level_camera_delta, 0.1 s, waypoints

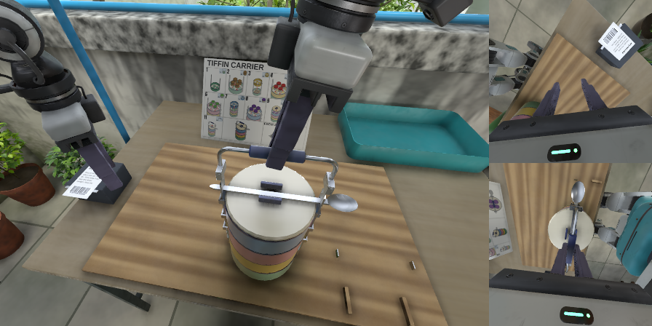R 47 207 216, -17 99 3, -17 0 -99, 17. L -279 324 281, 0 100 0, -59 0 81, 55. Base. Camera 547, 0 72 69, 100 0 0

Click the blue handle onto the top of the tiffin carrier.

R498516500500501500484 L500500500500500499500 B500500500
